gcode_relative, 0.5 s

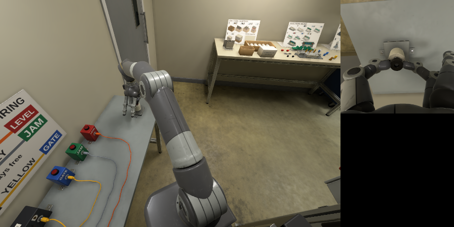R 771 65 81, 0 0 -100, -78 62 0, 27, tips 0 -27 157, 30 118 162, 0 22 159, -30 119 162. Base. Camera 13 125 750, 63 -27 -73, -40 -92 0

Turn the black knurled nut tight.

G91 G1 X1.3 Y1.0 Z-0.4 A0.0 B0.1 C-46.5 S9.8
M100 (thumb) 0.0 7.2 -2.8
M100 (index) 0.0 -12.1 8.1
M100 (middle) 0.0 -9.3 -4.7
M100 (ring) 0.0 -12.6 8.4
